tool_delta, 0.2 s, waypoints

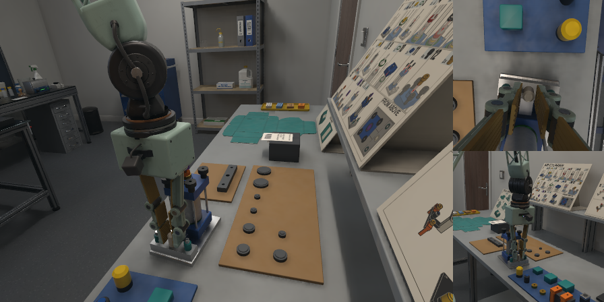R -140 383 428, 0 100 0, -93 0 37, 23. Camera 1248, -2 42 91, 100 5 0

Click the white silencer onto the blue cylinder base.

R500500496500500500503
